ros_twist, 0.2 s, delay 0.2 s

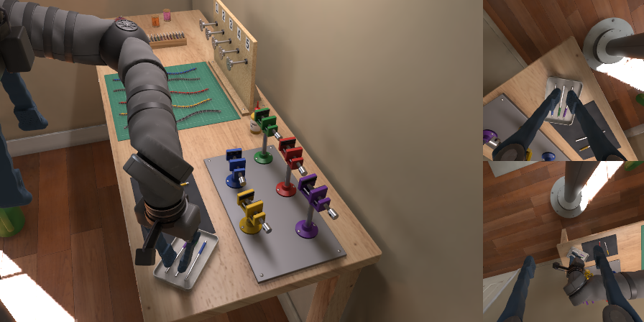R 327 -94 364, 0 0 -100, -14 99 0, 124. L 485 -36 46, 3 5 -100, -89 46 0, 13. Camera 540 -472 677, 10 74 -66, 99 -10 4

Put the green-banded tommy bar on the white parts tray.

right_twist: {linear: {x: 0.000, y: 0.000, z: 0.000}, angular: {x: 0.00, y: 0.00, z: 0.00}}
right_gripper: {position: 0.124}
left_twist: {linear: {x: -0.052, y: 0.002, z: 0.141}, angular: {x: 0.01, y: 0.01, z: 0.00}}
left_gripper: {position: 0.069}
